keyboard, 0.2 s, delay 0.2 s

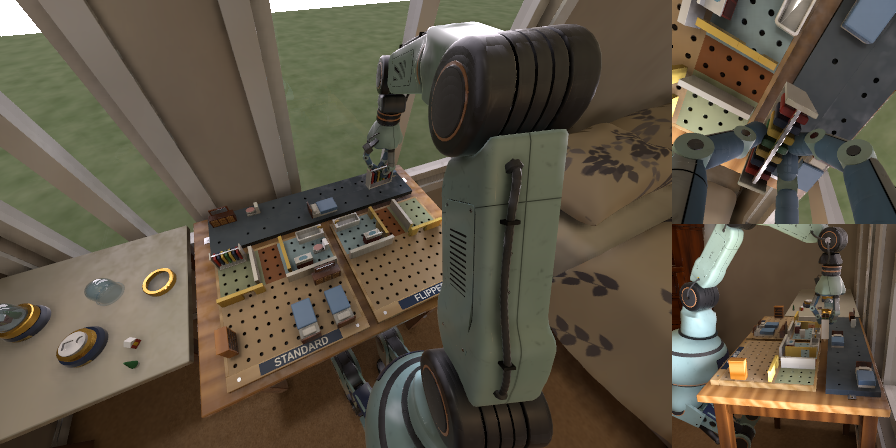R 134 447 553, 1 100 -3, -38 3 92, 14, tips 0 -25 147, 8 7 143, -6 7 143. Base. Camera 602, 0 80 60, 100 0 0

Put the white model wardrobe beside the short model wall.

> d41 f29 w1 x14
